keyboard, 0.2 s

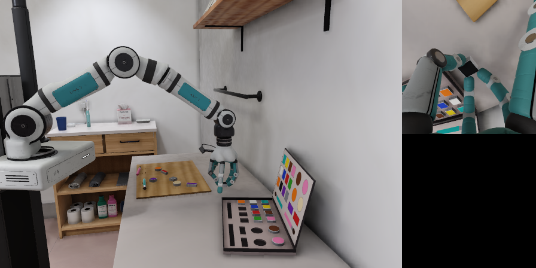R 83 416 1093, -1 100 0, 99 1 11, 27, tips 0 -21 147, 107 -35 134, 12 18 147, -12 17 147, -104 -34 137. Base. Camera 474, 0 20 98, 100 2 0

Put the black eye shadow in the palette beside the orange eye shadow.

> d18 s44 e2 x15
